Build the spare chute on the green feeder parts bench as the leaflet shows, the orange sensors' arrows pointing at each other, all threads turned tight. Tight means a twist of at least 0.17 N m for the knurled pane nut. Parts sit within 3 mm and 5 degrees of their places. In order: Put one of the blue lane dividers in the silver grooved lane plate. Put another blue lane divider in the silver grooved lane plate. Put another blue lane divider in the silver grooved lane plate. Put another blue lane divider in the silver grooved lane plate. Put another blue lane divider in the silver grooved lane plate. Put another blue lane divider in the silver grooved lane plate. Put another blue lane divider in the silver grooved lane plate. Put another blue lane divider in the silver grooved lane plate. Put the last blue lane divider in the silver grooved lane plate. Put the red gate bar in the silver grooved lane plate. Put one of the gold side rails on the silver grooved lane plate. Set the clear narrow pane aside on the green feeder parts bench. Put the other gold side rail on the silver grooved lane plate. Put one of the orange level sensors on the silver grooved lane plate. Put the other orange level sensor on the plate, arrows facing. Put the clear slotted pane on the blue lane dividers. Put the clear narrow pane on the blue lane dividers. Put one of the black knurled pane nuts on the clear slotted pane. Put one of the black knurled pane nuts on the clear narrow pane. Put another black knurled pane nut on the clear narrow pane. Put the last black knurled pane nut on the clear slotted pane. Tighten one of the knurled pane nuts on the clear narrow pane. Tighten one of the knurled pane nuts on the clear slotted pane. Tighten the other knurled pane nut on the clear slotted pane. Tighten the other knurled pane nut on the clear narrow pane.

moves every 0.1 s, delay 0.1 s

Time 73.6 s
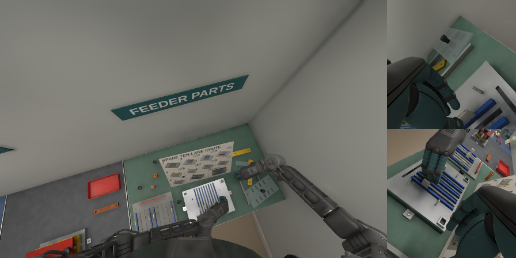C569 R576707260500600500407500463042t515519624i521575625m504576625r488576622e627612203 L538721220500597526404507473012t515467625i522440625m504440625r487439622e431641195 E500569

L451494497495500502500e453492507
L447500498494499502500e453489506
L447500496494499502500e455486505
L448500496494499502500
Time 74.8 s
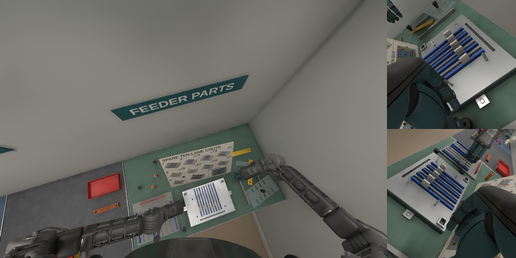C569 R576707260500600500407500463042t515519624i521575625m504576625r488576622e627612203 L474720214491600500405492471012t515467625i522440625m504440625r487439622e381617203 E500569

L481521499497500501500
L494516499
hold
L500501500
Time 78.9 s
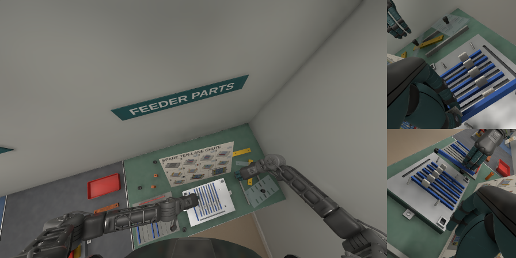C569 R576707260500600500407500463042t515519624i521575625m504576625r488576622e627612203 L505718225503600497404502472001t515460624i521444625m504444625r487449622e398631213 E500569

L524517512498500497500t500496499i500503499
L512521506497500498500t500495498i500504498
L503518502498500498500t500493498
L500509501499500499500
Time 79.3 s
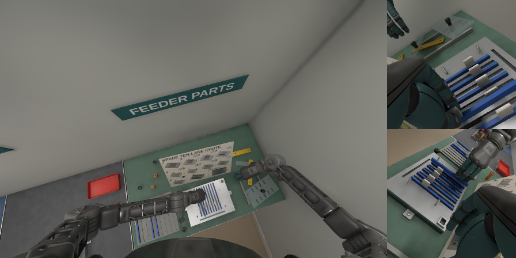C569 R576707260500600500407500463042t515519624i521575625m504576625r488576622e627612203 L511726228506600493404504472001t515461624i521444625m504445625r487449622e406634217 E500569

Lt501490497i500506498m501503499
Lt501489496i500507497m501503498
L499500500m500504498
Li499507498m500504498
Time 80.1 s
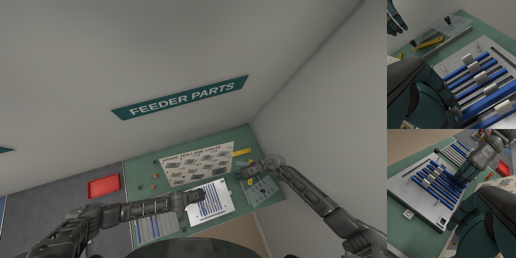C569 R576707260500600500407500463042t515519624i521575625m504576625r488576622e627612203 L511726227507600493404504472000t515460624i520444625m504445625r487449622e406634217 E500569

Lt500492497i500506498m501503499
Lt500493498i500505498m501502499
L500501500t500493498
L500503500498501498500
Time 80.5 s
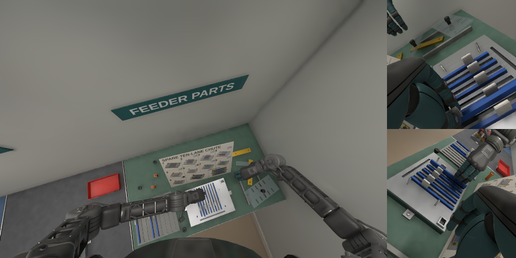C569 R576707260500600500407500463042t515519624i521575625m504576625r488576622e627612203 L511726227507600493404504472001t515461624i521444625m504444625r487449622e406634217 E500569

L500504501497503497500i500504499
L499505502497503496500t500493498
L500505502497503496500
L499506500497502498500t500495498
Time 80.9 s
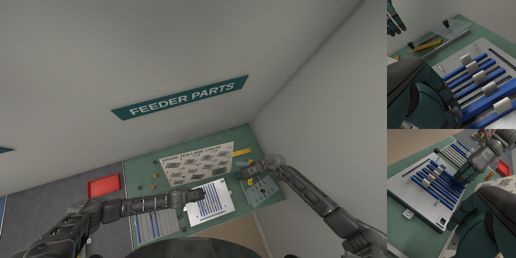C569 R576707260500600500407500463042t515519624i521575625m504576625r488576622e627612203 L511729228512599488403509476001t515460624i521444625m504444625r487449622e406634223 E500569

L500506502i500503499
L500505501t500497499m500502499
L500503502501500500500t500496499
L499503501t501493498i500505498m500502499
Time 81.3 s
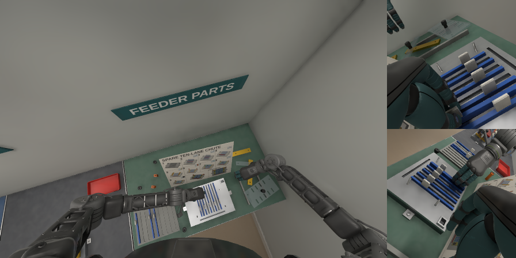C569 R576707260500600500407500463042t515519624i521575625m504576625r488576622e627612203 L511730228512598487403509477002t515461624i521444625m504445625r488449621e407633226 E500569

L499504499502500501500t501492497
L499505499503499501500
L499506498t500491497i499505498m500503499
L498505498501500501500t501489496i499507497
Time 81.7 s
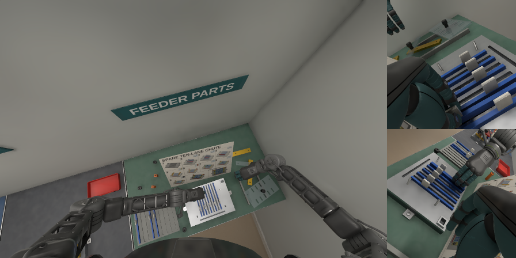C569 R576707260500600500407500463042t515519624i521575625m504576625r488576622e627612203 L512730228512599491403509476001t515460624i521445625m504445625r488449621e408634222 E500569

Lt501486495i499508497m500505498
Li499509497
Lt501486495
hold
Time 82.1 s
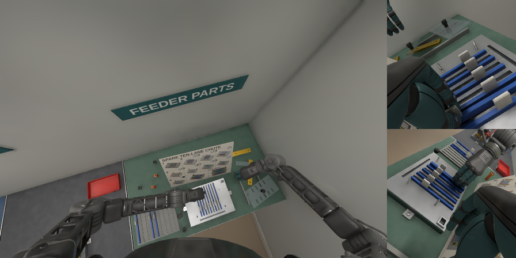C569 R576707260500600500407500463042t515519624i521575625m504576625r488576622e627612203 L512730228511599491403509477000t515460623i521445625m504445625r488449621e408634222 E500569

L498502499499499500500
L499499498498498500500t501488496i500508497m500504498
L499496498497498499500
L500494499497498498500t501489496i500507497
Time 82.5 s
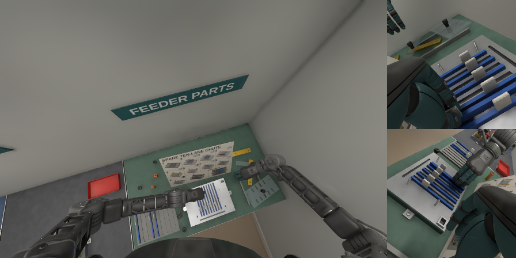C569 R576707260500600500407500463042t515519624i521575625m504576625r488576622e627612203 L511730227512599489404509475000t515460624i521445625m504445625r487449622e407634222 E500569

Lt501490497m501504499
Lt501491497i499506498m501503499
hold
Lt501492497i500505498
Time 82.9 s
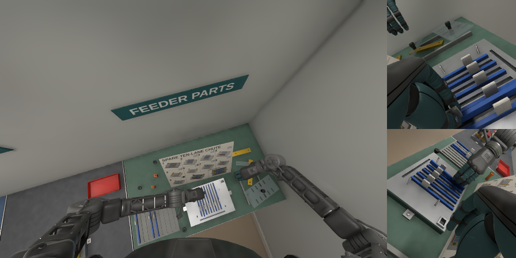C569 R576707260500600500407500463042t515519624i521575625m504576625r488576622e627612203 L511729228514598488404510473001t515460624i521444625m504445625r487449622e406634222 E500569

Lt501494498
L500500499499499501500i500504499
L500501500i499504498
L500503500499499501500t500492498i499505498
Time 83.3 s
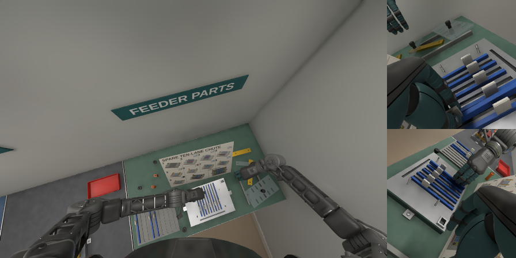C569 R576707260500600500407500463042t515519624i521575625m504576625r488576622e627612203 L511729227513598487404509472001t516461624i521444625m504445625r487449622e406634222 E500569

L500505500
L500505501t500491497i500506498
L499503502t501492497
L499502502502500500500t500494498i500505499r500501499
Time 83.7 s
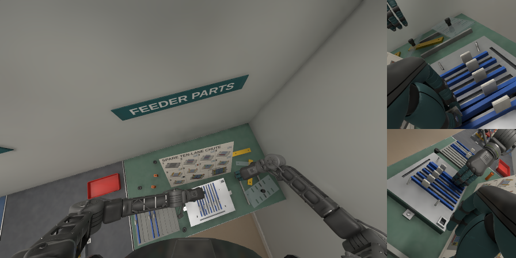C569 R576707260500600500407500463042t515519624i521575625m504576625r488576622e627612203 L511730228512598487404508472001t515460624i521444625m504445625r487449622e407634222 E500569

L500502500i500504499m500502499
L500503498503500501500t500495499
L500503500t500496499i500503499
Lr500499501
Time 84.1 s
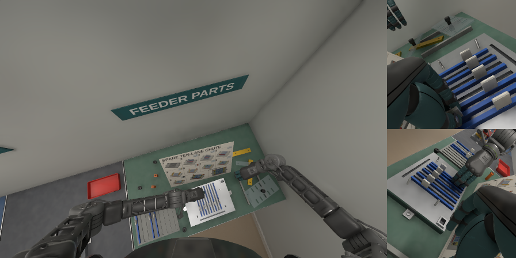C569 R576707260500600500407500463042t515519624i521575625m504576625r488576622e627612203 L511731228512599490404509472002t515461624i521445625m504445625r487449621e408635219 E500569

Lt500497499i500502499m500501499
Lt500498499i500501499
Lm500501500
Lt500499500i500501500m500501500
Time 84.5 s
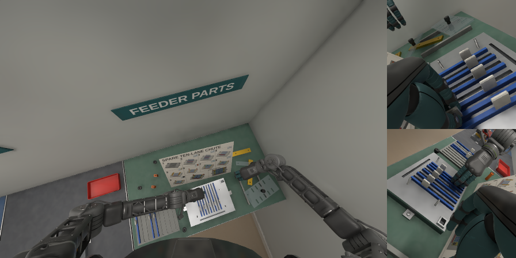C569 R576707260500600500407500463042t515519624i521575625m504576625r488576622e627612203 L511732228512599490404509472002t515461624i521444625m504444625r487448622e408635219 E500569

Li500501500
Lt500501500i500499500m500499500r500499500
Lt500503500i500497500m500497500r500496500
Lt500504500i500496500m500496500r500496500
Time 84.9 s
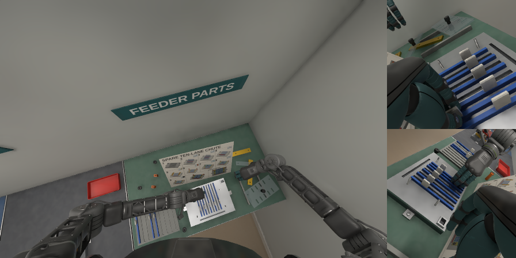C569 R576707260500600500407500463042t515519624i521575625m504576625r488576622e627612203 L511732228512599490404509472004t515462624i522442625m504443625r487447622e408635219 E500569

Lr500497500
Li500499500m500499500
Lt500504501
Lt500505501
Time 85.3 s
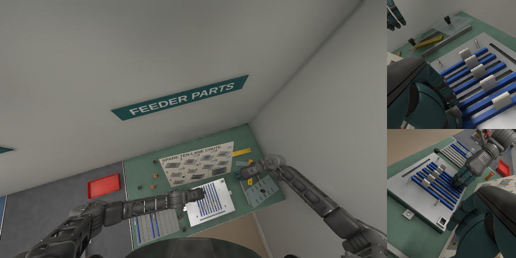C569 R576707260500600500407500463042t515519624i521575625m504576625r488576622e627612203 L511732228512599490404509472008t516463624i522440625m504440625r487444622e408635219 E500569

hold
Lt500506501
hold
hold
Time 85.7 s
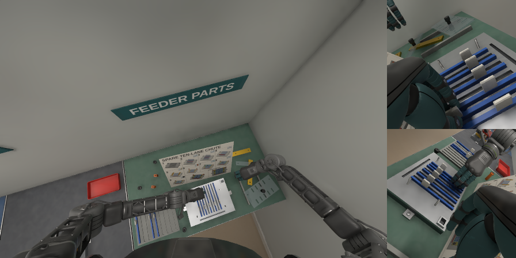C569 R576707260500600500407500463042t515519624i521575625m504576625r488576622e627612203 L511731228512599490404509472009t516464624i522440625m504440625r487444622e408635219 E500569

Lt499505501
Lt499506501
hold
L499494499
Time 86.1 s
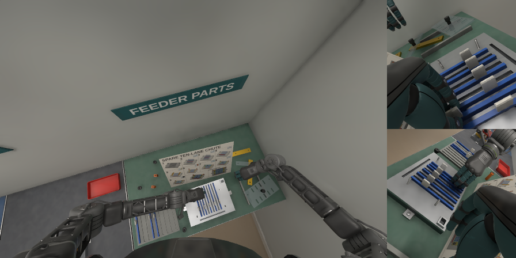C569 R576707260500600500407500463042t515519624i521575625m504576625r488576622e627612203 L511731228512599490404509472010t515465624i522440625m504440625r487444622e408635219 E500569

L499482499
L494472498501498501500t500503501r500496500
L484468496501495502500t500498500r500495500
L470473491501493504500t500497500
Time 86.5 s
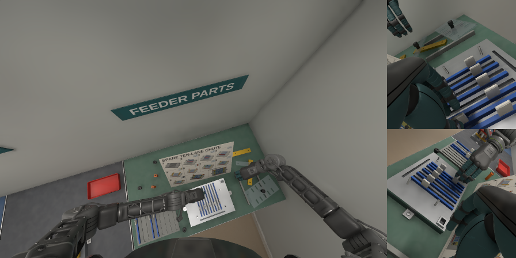C569 R576707260500600500407500463042t515519624i521575625m504576625r488576622e627612203 L508722227510599491405507469015t515470625i522440625m504440625r487441622e401632215 E500569

L458483488501492505500e467480471
L452492486501493505500e467477473
L450497485501495505500m500499500e469475476
L450499484501498505500e471473481
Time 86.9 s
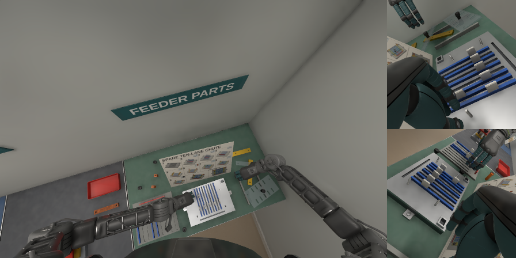C569 R576707260500600500407500463042t515519624i521575625m504576625r488576622e627612203 L489717222504600494408501460012t515467625i522440625m504440625r487439622e387623204 E500569

L450500483501500505500e473472486
L450501483501502505500e474472490
L450503483501503504500e476472492
L451503482501504504500
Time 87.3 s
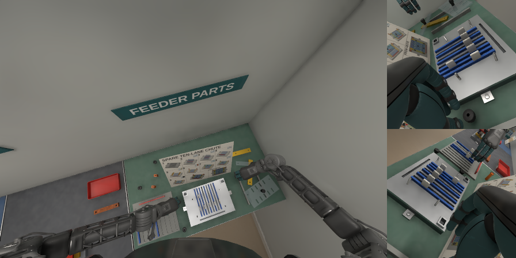C569 R576707260500600500407500463042t515519624i521575625m504576625r488576622e627612203 L468717215497600495408496462013t515467625i522440625m504439625r487439622e376611199 E500569

L450504482501505504500
L452506482501506504500
L453510483501506503500
L464516486500505502500
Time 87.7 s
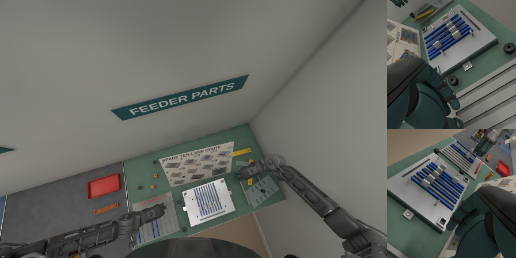C569 R576707260500600500407500463042t515519624i521575625m504576625r488576622e627612203 L447720208492600497405492469013t515467625i522440625m504439625r487439622e370601196 E500569

L478523492500503502500
L492521497
L498512499
L499503500
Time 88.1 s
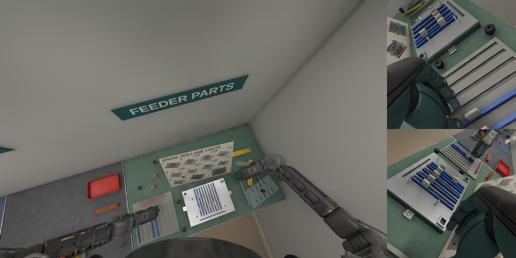C569 R576707260500600500407500463042t515519624i521575625m504576625r488576622e627612203 L441727205490600497405490472013t515467625i522440625m504439625r487439622e371603194 E500569

hold
hold
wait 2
L500500501
hold
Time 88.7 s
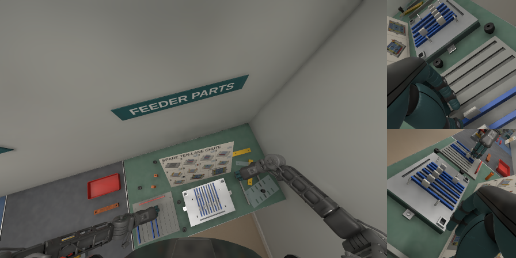C569 R576707260500600500407500463042t515519624i521575625m504576625r488576622e627612203 L441727205490599497405490472013t515467625i522440625m504439625r487439622e371603194 E500569

hold
hold
L503503494
L505507489
L506510487
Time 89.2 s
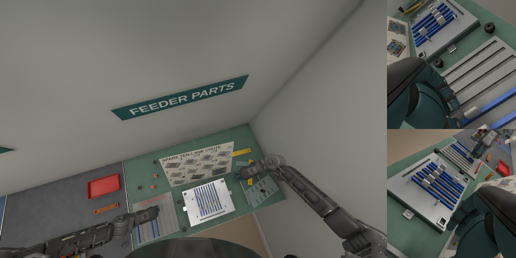C569 R576707260500600500407500463042t515519624i521575625m504576625r488576622e627612203 L442728204490599497405490472013t515467625i522440625m504439625r487439622e372604192 E500569

L504512491
L501513495
L501512498
L500507500
